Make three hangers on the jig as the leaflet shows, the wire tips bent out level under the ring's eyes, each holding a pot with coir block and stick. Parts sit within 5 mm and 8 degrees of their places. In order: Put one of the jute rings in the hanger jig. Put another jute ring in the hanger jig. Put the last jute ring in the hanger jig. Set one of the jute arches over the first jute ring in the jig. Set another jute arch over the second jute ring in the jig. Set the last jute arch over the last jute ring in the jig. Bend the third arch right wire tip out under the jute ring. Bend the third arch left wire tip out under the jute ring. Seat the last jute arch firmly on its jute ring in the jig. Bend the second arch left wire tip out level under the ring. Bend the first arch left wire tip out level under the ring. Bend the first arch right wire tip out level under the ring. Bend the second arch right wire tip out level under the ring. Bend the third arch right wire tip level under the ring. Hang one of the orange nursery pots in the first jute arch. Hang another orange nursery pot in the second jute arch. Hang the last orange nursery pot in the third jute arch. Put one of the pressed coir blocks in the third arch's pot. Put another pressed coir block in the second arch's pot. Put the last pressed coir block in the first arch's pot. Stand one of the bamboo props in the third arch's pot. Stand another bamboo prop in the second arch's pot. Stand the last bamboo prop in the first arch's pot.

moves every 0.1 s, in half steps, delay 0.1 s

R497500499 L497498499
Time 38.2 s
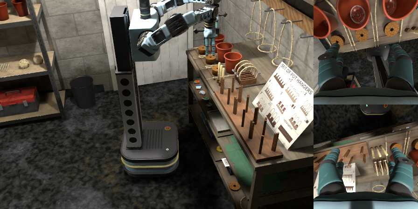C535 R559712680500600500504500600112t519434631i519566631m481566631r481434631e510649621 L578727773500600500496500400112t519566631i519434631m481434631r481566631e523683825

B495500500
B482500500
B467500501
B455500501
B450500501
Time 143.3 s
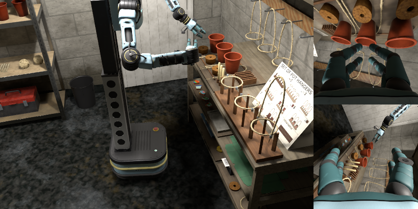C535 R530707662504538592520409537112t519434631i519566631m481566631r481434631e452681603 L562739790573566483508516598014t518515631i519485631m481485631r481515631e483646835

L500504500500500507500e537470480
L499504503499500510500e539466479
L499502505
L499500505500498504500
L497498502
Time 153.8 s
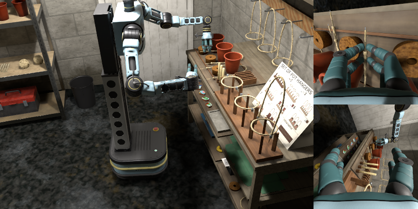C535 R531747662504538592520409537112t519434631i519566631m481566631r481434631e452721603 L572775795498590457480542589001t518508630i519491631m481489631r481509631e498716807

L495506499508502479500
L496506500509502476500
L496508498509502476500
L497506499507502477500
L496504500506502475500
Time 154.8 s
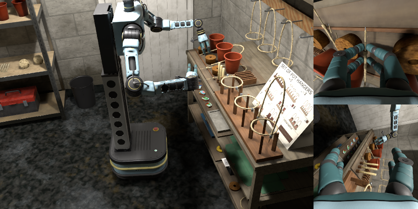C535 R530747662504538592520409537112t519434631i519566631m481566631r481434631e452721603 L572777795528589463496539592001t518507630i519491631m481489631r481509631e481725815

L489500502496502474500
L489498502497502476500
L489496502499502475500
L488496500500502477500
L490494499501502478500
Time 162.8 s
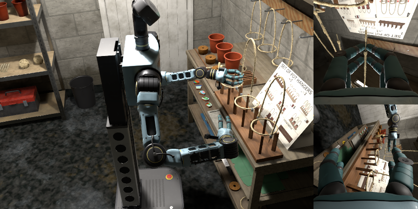C535 R555747537502538592519409537112t519434631i519566631m481566631r481434631e478721476 L595732625593501463537499593000t518508630i519491630m481489631r481509631e470746663

hold
hold
L501516495499496498500
L506532494496490498500
L508544493496486498500
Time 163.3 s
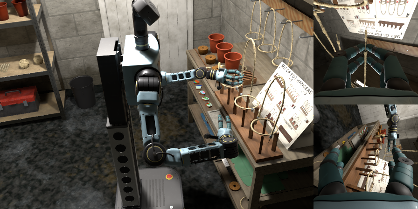C535 R555747537502538592519409537112t519434631i519566631m481566631r481434631e478721477 L595735625594500465535500594000t518508630i519491630m481489631r481509631e470746662

L507544491496486498500
L505530492
L501516497
hold
hold
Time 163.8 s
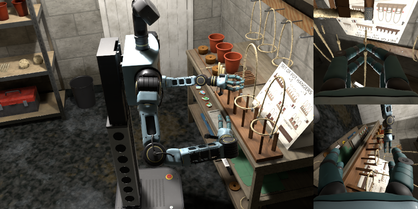C535 R555747537502538592519409537112t519434631i519566631m481566631r481434631e478721477 L597740624596499470530501596000t518508630i519491630m481489631r481509631e469747657

hold
L498500501
L498500501
L499502503500498500500
L498504504500496500500
L499504505
L498504504499496503500
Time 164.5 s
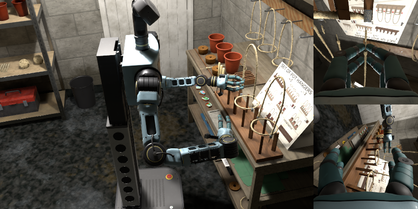C535 R555747537502538592519409537112t519434631i519566631m481566631r481434631e478721477 L597741624596499471529501596000t518508630i519491630m481489631r481509631e469747656

L498504504499496503500
L498506504
L498510504500498500500
L498512504
L497514502
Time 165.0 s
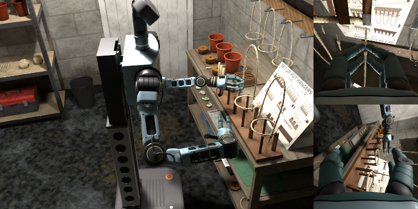C535 R555747537502538592519409537112t519434631i519566631m481566631r481434631e478721477 L597742625596500473526501596000t518508630i519491630m481489631r481509631e468747653

L498514501
L498516501497498499500
L498518501
L498518504495500499500
L498516504
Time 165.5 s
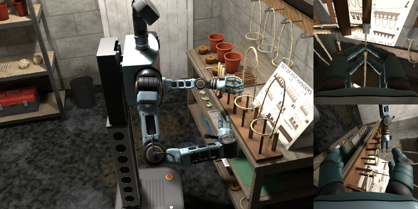C535 R555747537502538592519409537112t519434631i519566631m481566631r481434631e478721477 L597746625597499474526502597000t518508630i519491630m481489631r481509631e468747654

hold
hold
hold
hold
Lt500499500i500502499m500503499r500498499
Lt500499500i500499500m500501500r500501500
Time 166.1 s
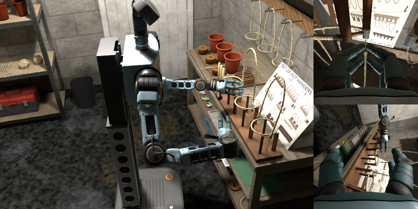C535 R555747537502538592519409537112t519434631i519566631m481566631r481434631e478721477 L597748625597499474526504596000t518508630i519491630m481489631r481509631e469747657

Lt500502500i500498500m500498500r500502500
Li500498500m500498500r500502500
hold
Li500500499
Li500501500
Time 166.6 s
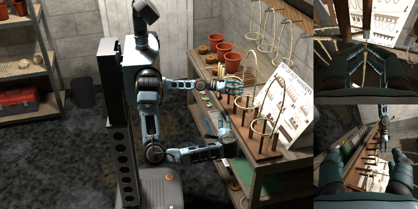C535 R555747537502538592519409537112t519434631i519566631m481566631r481434631e478721477 L597748625597499474526504596004t518510631i519489630m481487631r481511631e469747657

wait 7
Lt500502500i500498500m500499499r500502500
Lm500498499
hold
Lt500501500m500501500
Li500499500
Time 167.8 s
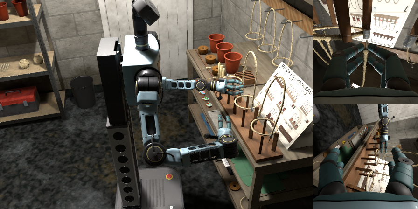C535 R555747537502538592519409537112t519434631i519566631m481566631r481434631e478721477 L597748625597499474526504596007t518512631i519488630m481485630r481513631e469747657

hold
hold
hold
hold
hold
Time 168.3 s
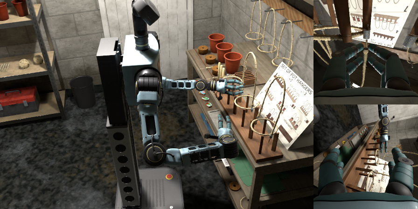C535 R555747537502538592519409537112t519434631i519566631m481566631r481434631e478721477 L597748625597499474526504596008t518512631i519488630m481487631r481513631e469747657

Lt500506500i500494500m500495500r500506500
hold
Lt500505500
hold
Lm500499500
Li500499500
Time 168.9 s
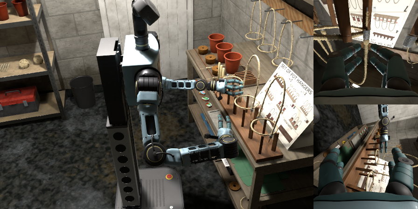C535 R555747537502538592519409537112t519434631i519566631m481566631r481434631e478721477 L597748625597499474526504596020t518518631i519482631m481482631r481519631e469747657

hold
hold
hold
hold
hold
